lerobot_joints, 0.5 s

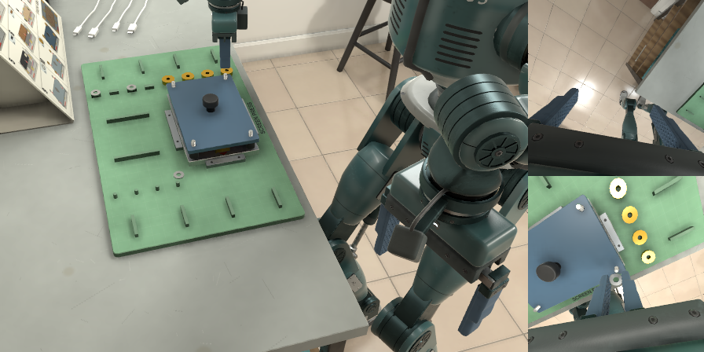R joints 94 101 -105 136 -98 83 -111, 264 -380 100, 0 0 -100, -56 -83 0, 18. L joints 123 53 -108 83 -72 101 -152, 488 343 319, 0 0 -100, 0 -100 0, 110. Torso joints 381. Base. Camera 864 553 842, -44 -57 -70, -81 58 3
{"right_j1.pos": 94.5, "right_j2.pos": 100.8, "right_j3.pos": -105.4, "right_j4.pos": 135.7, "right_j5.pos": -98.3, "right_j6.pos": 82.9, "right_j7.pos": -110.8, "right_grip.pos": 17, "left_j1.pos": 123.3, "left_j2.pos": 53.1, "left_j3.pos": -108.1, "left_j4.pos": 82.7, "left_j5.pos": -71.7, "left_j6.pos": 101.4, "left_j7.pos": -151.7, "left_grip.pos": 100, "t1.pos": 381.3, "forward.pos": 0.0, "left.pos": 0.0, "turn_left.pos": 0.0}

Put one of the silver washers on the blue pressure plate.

{"right_j1.pos": 92.1, "right_j2.pos": 100.0, "right_j3.pos": -107.5, "right_j4.pos": 134.8, "right_j5.pos": -101.0, "right_j6.pos": 79.3, "right_j7.pos": -110.5, "right_grip.pos": 0, "left_j1.pos": 123.3, "left_j2.pos": 53.1, "left_j3.pos": -108.1, "left_j4.pos": 82.8, "left_j5.pos": -71.7, "left_j6.pos": 101.4, "left_j7.pos": -151.7, "left_grip.pos": 100, "t1.pos": 381.2, "forward.pos": 0.0, "left.pos": 0.0, "turn_left.pos": 0.0}
